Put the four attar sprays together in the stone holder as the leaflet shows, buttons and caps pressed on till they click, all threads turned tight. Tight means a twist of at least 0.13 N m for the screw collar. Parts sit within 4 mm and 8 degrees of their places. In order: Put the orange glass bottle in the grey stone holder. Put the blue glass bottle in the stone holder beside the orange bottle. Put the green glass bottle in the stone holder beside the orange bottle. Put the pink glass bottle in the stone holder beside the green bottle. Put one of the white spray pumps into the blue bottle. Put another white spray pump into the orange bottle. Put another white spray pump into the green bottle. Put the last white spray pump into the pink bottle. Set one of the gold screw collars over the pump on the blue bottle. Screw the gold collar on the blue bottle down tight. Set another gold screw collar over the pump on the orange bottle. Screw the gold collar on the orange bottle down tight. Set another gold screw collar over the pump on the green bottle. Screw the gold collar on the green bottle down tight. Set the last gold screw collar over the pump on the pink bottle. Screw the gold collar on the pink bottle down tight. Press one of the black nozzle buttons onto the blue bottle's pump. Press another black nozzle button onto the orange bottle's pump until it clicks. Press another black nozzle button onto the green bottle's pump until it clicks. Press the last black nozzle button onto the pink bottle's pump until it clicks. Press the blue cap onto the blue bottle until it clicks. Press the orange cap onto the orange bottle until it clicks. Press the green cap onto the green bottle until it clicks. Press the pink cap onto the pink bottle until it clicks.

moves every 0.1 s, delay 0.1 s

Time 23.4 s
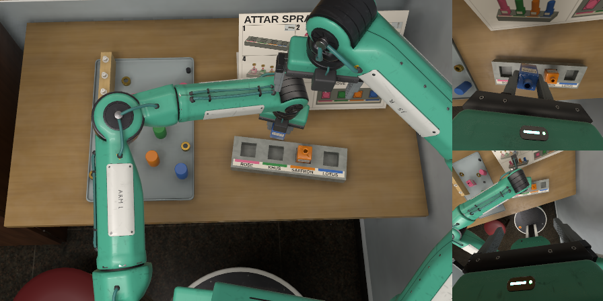C572 R535701343500600500600500491110e603684291 L537808366500600500597500477038e448738344

L559503477500494500500e556505496
L552511481501495499500e551509495
L543519485501496499500e543515495
L530523490500497499500e532517496
L518523494500498499500
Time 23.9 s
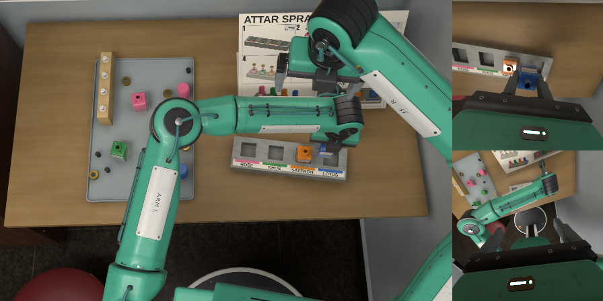C572 R536701343499600500600501491110e603684291 L568814355499600500599501488038e479743342

L507516498
L501508499
L499502499
hold
hold
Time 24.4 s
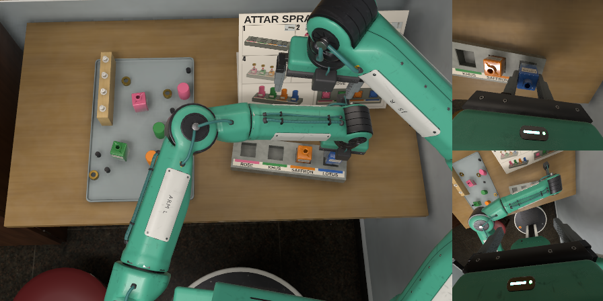C572 R536701343499600500600501491110e603684291 L572821354500600500599500489038e481746342

hold
hold
hold
L498498500
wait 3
L499499499
hold
hold
L498503499
L498507499
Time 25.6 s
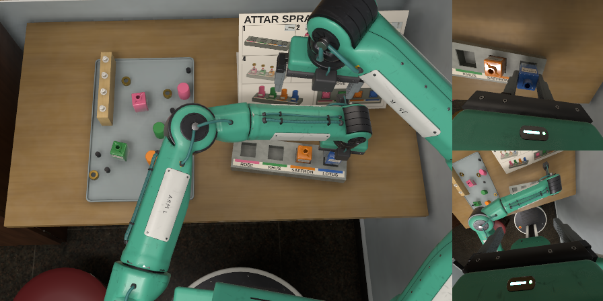C572 R536701343499600500600501491110e603684291 L571821354500600500599500489038e481746342

L498511499499500500500
L499513500
L499513500
L499509499
L499504498
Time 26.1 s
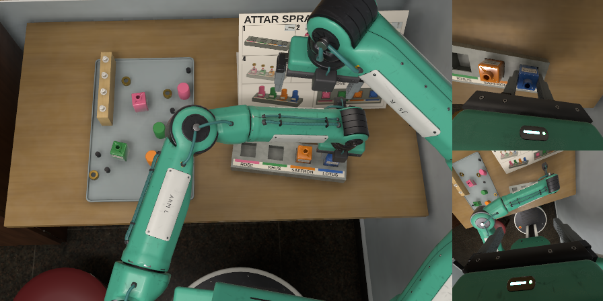C572 R536701344499600500600501491110e603684291 L571827355500600499599500489038e481750342

hold
hold
hold
L499500499500500500510
hold
hold
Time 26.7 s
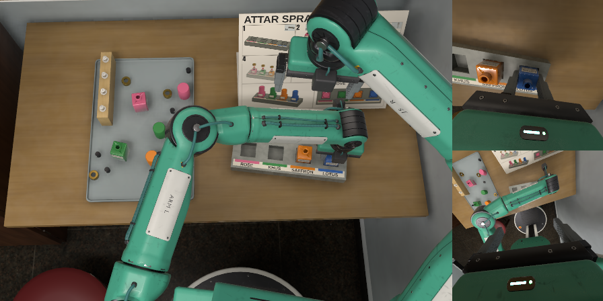C572 R536701343499600500600501491110e603684291 L571828354500600499599500489039e481751342

hold
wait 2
L499496499
L499491499
L499481500e499490499
L499473500e498484498
